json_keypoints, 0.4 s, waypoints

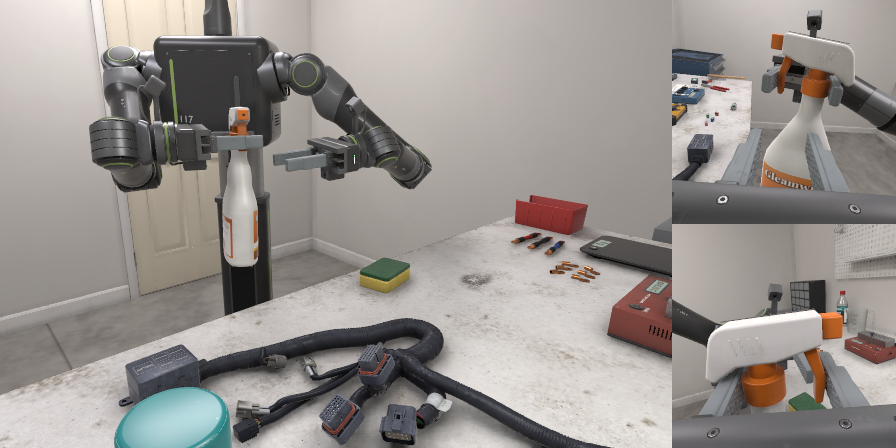R 524 192 282, -41 91 0, 91 41 0, 63. L 501 247 242, 57 -82 -7, -82 -58 6, 41. Camera 1280 377 361, -96 -5 -28, -6 100 1
{"right": {"points": [572.8, 82.6, 281.6, 485.8, 175.1, 282.1, 561.7, 209.1, 281.9]}, "left": {"points": [432.4, 344.9, 250.0, 476.5, 229.4, 243.4, 525.9, 264.4, 240.1]}}

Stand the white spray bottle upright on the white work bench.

{"right": {"points": [572.7, 82.4, 283.1, 486.7, 175.4, 283.6, 560.6, 208.5, 283.2]}, "left": {"points": [421.6, 335.1, 254.8, 455.7, 216.1, 254.9, 508.1, 246.6, 254.8]}}
